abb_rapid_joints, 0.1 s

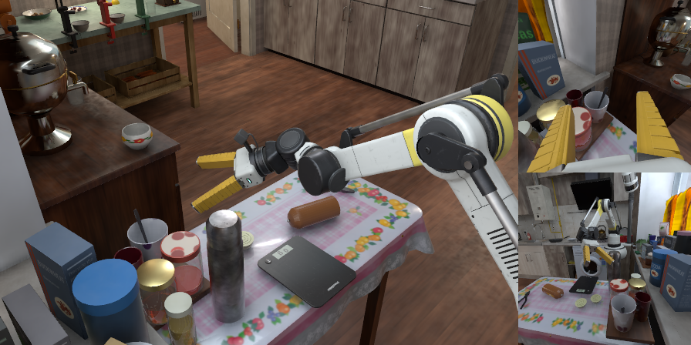R joints 11 53 127 -122 -55 -86, 869 16 276, 69 57 -44, 71 -67 24, 111. Torso joints 124. Camera 94 545 928, 60 -57 -55, -69 -72 -1
MoveAbsJ [11.3,52.5,127.1,-122.4,-55.5,-86.0], vmax, fine, tool0;
g_MoveTo 110.9;
Set_torso [124.0];

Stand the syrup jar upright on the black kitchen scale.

MoveAbsJ [10.7,58.3,122.6,-125.3,-64.1,-85.5], vmax, fine, tool0;
g_MoveTo 111.0;
